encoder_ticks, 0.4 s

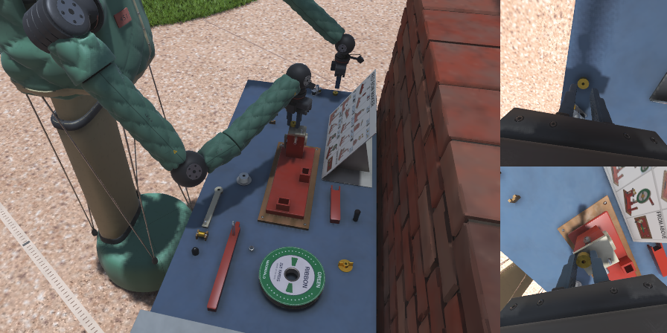R joints 36 7 -50 95 33 -111 164, 700 103 170, 0 -1 -100, 95 -32 0, 25. L joints 75 50 -111 63 96 -57 13, 853 586 63, 0 0 -100, -1 -100 0, 25. Torso joints 869. Base. Camera 801 -1126 1131, -15 70 -70, 98 22 0
2456,2132,1474,3127,2428,786,3918,25,2902,2622,790,2767,3136,1401,2191,25,869,0,0,2048

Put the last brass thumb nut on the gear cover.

2537,2187,1363,3126,2541,851,3470,40,2901,2622,790,2766,3136,1401,2191,25,870,0,0,2048
